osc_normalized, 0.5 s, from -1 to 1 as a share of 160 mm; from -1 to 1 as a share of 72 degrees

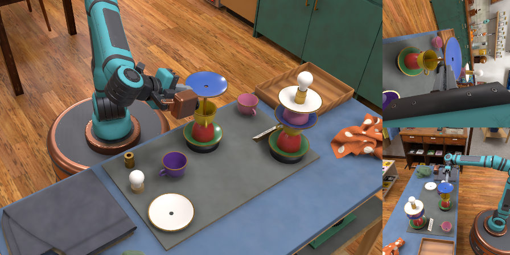R 636 62 256, -8 90 -43, -2 43 90, 4. Camera 1503 -449 1022, -63 39 -67, 50 87 3

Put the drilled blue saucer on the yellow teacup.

[0.001, 0.003, -0.063, 0.000, 0.000, 0.000, 1.00]
